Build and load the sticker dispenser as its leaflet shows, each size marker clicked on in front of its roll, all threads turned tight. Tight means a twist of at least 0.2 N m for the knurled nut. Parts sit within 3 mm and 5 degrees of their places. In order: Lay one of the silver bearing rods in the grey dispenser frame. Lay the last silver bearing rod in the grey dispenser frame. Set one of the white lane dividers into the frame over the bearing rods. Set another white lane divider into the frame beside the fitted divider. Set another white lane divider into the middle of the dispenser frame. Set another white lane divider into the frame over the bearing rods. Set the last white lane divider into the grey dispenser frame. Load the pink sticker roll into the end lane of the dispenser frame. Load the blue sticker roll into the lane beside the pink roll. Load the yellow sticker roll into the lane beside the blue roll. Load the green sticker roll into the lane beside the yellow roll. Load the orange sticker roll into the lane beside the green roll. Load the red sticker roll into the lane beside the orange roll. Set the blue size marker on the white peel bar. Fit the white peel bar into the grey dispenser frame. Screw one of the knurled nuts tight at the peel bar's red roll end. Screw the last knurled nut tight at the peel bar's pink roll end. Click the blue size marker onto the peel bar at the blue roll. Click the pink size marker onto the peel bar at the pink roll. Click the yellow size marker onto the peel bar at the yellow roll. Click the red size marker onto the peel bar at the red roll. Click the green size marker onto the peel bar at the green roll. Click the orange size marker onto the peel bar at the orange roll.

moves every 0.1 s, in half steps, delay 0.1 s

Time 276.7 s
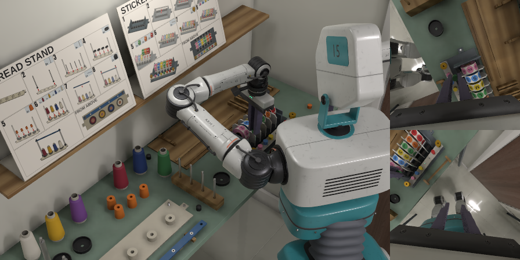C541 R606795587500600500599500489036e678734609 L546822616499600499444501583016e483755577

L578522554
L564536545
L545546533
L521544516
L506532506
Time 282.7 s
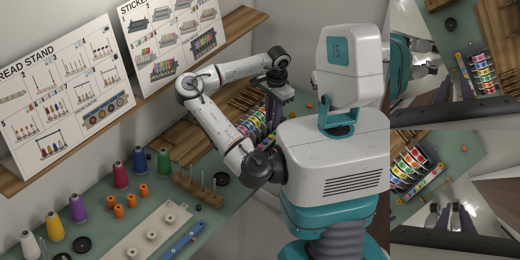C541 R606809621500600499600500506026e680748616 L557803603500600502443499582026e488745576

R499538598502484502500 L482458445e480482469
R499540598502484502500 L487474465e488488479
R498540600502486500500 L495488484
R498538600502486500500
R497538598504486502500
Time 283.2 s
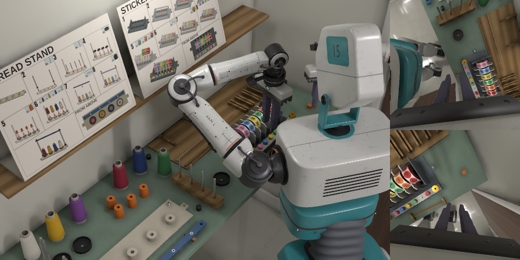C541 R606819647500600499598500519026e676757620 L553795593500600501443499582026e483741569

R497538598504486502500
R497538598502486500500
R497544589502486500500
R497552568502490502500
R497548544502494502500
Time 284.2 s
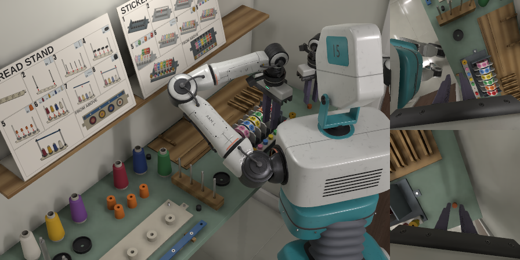C541 R605838676500600500594500534026e661769626 L553795593500600501443500582026e483741569

hold
hold
R500522498e502504500
R500542496e500514502
R500534498e502512500
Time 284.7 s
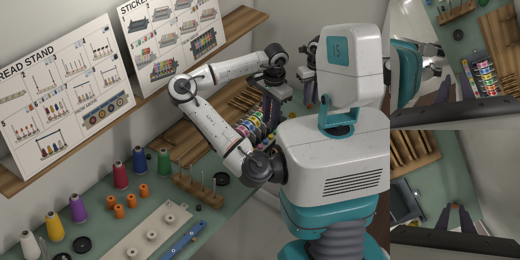C541 R605841676500600500594500534026e661769626 L553795593500600501443500582026e483740569

hold
hold
hold
R500500500500500500474
hold
hold
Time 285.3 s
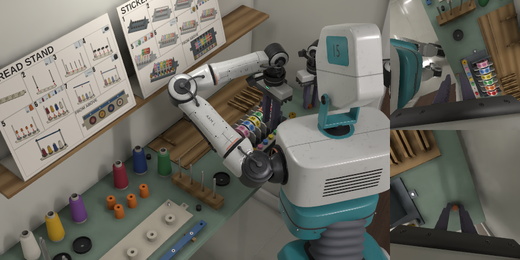C541 R605844676500600500594500534026e662771626 L553795593500600501443500582026e483741569

hold
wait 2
R498494498
R494466494500502500500
R487436485500506500500
R469428464500516500500
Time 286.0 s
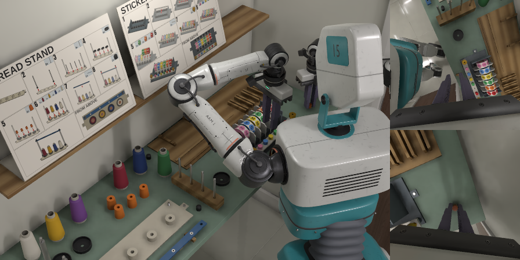C541 R605841675500600500594500533017e662769626 L553795593500600501443500582026e483741569

R452438444500524500500
R441454430498528500500
R436470425498530500500
R434484423498530500500
R432494421498528500500
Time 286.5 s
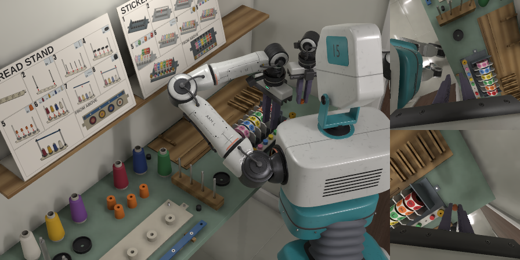C541 R592826660500600501599500512017e659761625 L553795593500600501443500582026e483741569

R430500421500528500500
R434504423500528500500
R445516434498524500500
R458530451498518500500
R478536474
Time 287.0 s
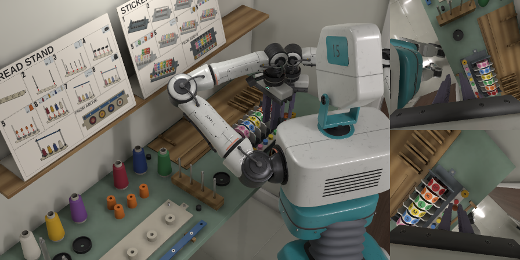C541 R574827639500600500599500486017e648759625 L553795593500600501443500582026e483741569

R493530490500504502500e496504500
R498516500e502500500
R500504502
hold
hold
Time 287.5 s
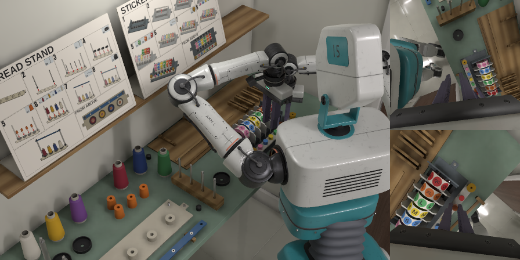C541 R571833636500600500598500482017e646760625 L553795593500600501443500582026e483741569

hold
R500508500500498498500
R500516500
R500520500
R500518502
hold
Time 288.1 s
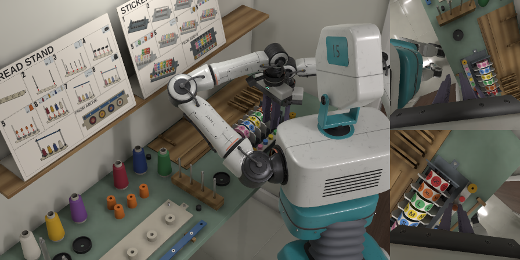C541 R571836636501600500598499482017e645762625 L553795593500600501443500582026e483741569

R500502500
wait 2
R500508500
R500514500
R500520500
R500526500
hold
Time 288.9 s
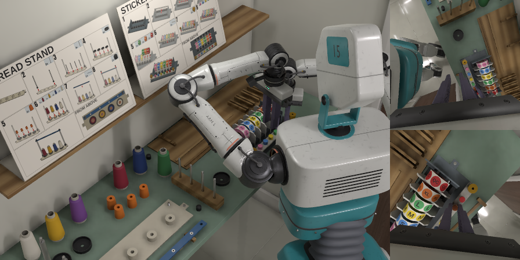C541 R571837636500600501598500482017e645762625 L553795593500600501443499582026e483741569

R500528500
hold
hold
R500518500
R500510500
